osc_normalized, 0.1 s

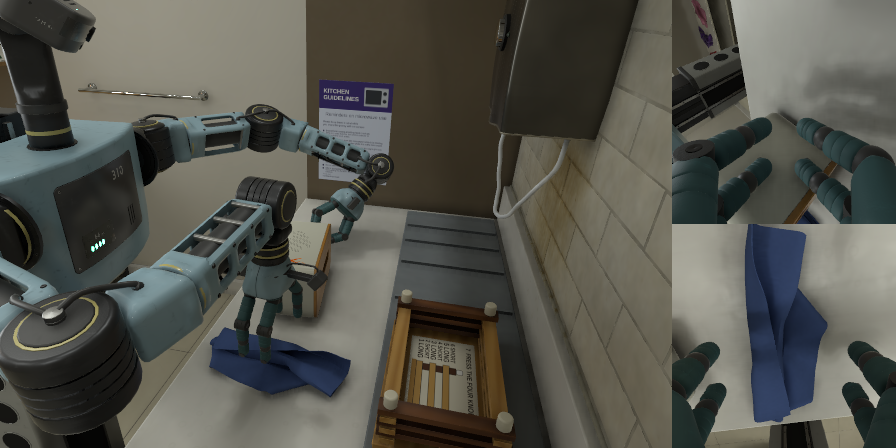R 411 -65 92, -1 0 -100, -23 -97 0, 97, tips 19 -57 131, 19 56 131, -19 56 131, -19 -56 131. L 425 327 57, -59 -50 -63, 73 0 -68, 18, tips 19 17 131, 19 -17 131, -19 -18 132, -19 17 131. Base. Camera 576 -615 563, -11 89 -45, 99 13 2

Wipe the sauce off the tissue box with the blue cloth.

[0.000, -0.002, -0.033, 0.000, 0.000, 0.000, -0.74, 0.000, 0.000, 0.000, 0.000, 0.000, 0.000, 0.000, 0.000, 0.000, 0.000, 0.000, 0.000, 0.000, 0.000, 0.000, 0.000, 0.000, 0.000, 0.68, 0.000, 0.000, 0.000, 0.000, 0.000, 0.000, 0.000, 0.000, 0.000, 0.000, 0.000, 0.000, 0.000, 0.000, 0.000]
